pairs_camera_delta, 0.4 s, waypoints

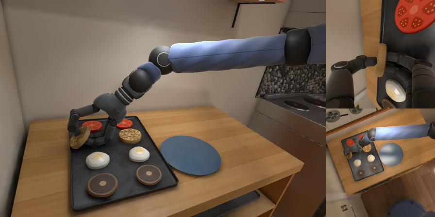R -264 91 598, -73 68 0, 55 59 60, 16, tips 0 -20 159, 15 19 160, -15 18 160. Base. Camera 1282, 14 -90 -41

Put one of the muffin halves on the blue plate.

position x=+2 y=-4 z=-1 grip=-2 thumb thumb_x=+0 thumb_y=-3 thumb_z=-1 index index_x=+0 index_y=-5 index_z=-1 middle middle_x=+0 middle_y=-4 middle_z=-1
